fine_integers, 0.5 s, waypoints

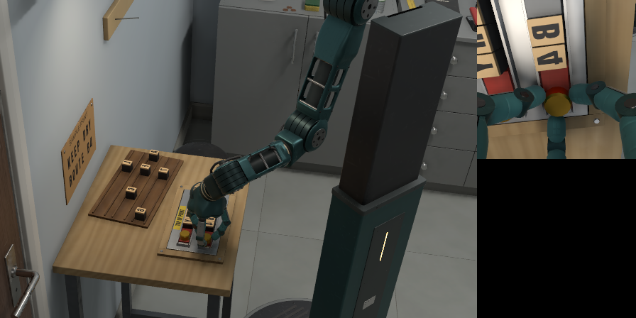R 107 369 37, 0 -1 -100, -99 -14 1, 27, tips 0 -21 151, 20 11 152, -18 10 151. Base. Camera -946 1174 1239, 62 -53 -58, -61 -79 7
10656,36932,3744,23693,-20502,24,2663,0,-2106,15091,1987,1147,15218,-1805,1042,15113,0,0,0

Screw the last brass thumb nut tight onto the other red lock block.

10688,36865,3522,29597,-10606,-27,919,0,-1795,15161,1468,849,15160,-1478,855,15173,-2,-2,-1
